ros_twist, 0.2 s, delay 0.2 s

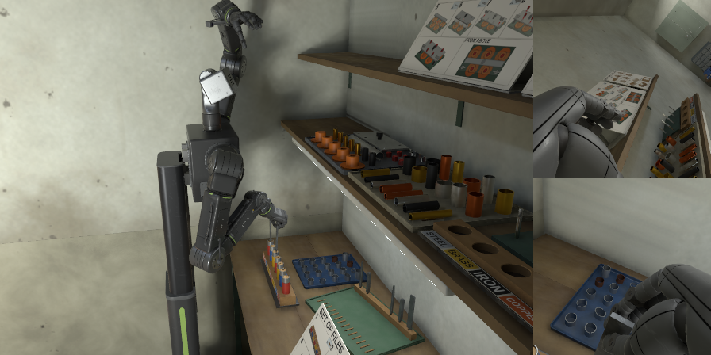R 291 27 1059, 2 42 -91, 100 -2 1, 0, tips 13 32 104, 20 45 105, 6 44 105, -9 35 47, -18 35 43. L 180 -81 1789, 30 -53 -80, -18 79 -59, 81, tips 13 10 103, 18 -89 104, 3 -90 105, -11 -90 102, -24 -88 86. Base. Camera -71 -1580 1816, 19 93 -32, 98 -20 -2

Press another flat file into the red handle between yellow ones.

right_twist: {linear: {x: 0.002, y: 0.001, z: -0.001}, angular: {x: 0.00, y: 0.00, z: 0.00}}
right_gripper: {position: 0.000}
right_thumb: {thumb_x: 0.000, thumb_y: 0.000, thumb_z: 0.000}
right_index: {index_x: 0.000, index_y: 0.000, index_z: 0.000}
right_middle: {middle_x: 0.000, middle_y: 0.000, middle_z: 0.000}
right_ring: {ring_x: 0.000, ring_y: 0.000, ring_z: 0.000}
right_little: {little_x: 0.000, little_y: 0.000, little_z: 0.000}
left_twist: {linear: {x: 0.003, y: -0.003, z: 0.000}, angular: {x: 0.00, y: 0.00, z: 0.00}}
left_gripper: {position: 0.081}
left_thumb: {thumb_x: 0.000, thumb_y: 0.000, thumb_z: 0.000}
left_index: {index_x: 0.000, index_y: 0.000, index_z: 0.000}
left_middle: {middle_x: 0.000, middle_y: 0.000, middle_z: 0.000}
left_ring: {ring_x: 0.000, ring_y: 0.000, ring_z: 0.000}
left_little: {little_x: 0.000, little_y: 0.000, little_z: 0.000}
cmd_vel: {linear: {x: 0.000, y: 0.000}, angular: {z: 0.00}}
